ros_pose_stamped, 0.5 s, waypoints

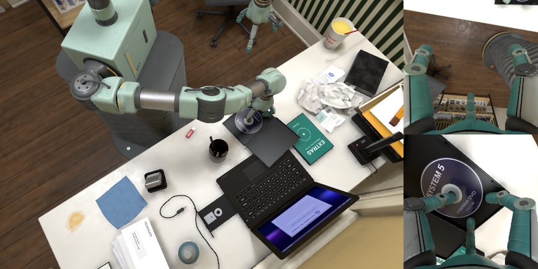R 566 25 15, -5 -10 -99, 42 90 -11, 60, tips 0 -38 139, 33 19 139, -33 19 139. L 464 247 233, 0 0 -100, 0 -100 0, 142, tips 0 82 147, 71 -41 147, -71 -41 147. Base. Camera 490 -482 1065, -10 31 -95, 95 30 -1
right_pose: {position: {x: 0.5658, y: 0.0248, z: 0.0146}, orientation: {x: -0.218, y: -0.974, z: 0.053, w: 0.013}}
right_gripper: {position: 0.0604}
right_thumb: {thumb_x: 0.0000, thumb_y: -0.0383, thumb_z: 0.1395}
right_index: {index_x: 0.0331, index_y: 0.0190, index_z: 0.1394}
right_middle: {middle_x: -0.0330, middle_y: 0.0191, middle_z: 0.1394}
left_pose: {position: {x: 0.4645, y: 0.2465, z: 0.2330}, orientation: {x: 1.000, y: 0.000, z: -0.001, w: 0.001}}
left_gripper: {position: 0.1421}
left_thumb: {thumb_x: 0.0000, thumb_y: 0.0820, thumb_z: 0.1466}
left_index: {index_x: 0.0711, index_y: -0.0411, index_z: 0.1465}
left_middle: {middle_x: -0.0711, middle_y: -0.0411, middle_z: 0.1465}
base: {forward: 0.0000, left: 0.0000, turn_left: 0.000}

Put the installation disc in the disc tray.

right_pose: {position: {x: 0.5635, y: 0.0189, z: 0.0118}, orientation: {x: -0.218, y: -0.974, z: 0.057, w: 0.013}}
right_gripper: {position: 0.0605}
right_thumb: {thumb_x: 0.0000, thumb_y: -0.0382, thumb_z: 0.1395}
right_index: {index_x: 0.0325, index_y: 0.0192, index_z: 0.1396}
right_middle: {middle_x: -0.0327, middle_y: 0.0189, middle_z: 0.1393}
left_pose: {position: {x: 0.4647, y: 0.2466, z: 0.2328}, orientation: {x: 1.000, y: 0.000, z: -0.001, w: 0.001}}
base: {forward: 0.0000, left: 0.0001, turn_left: 0.000}
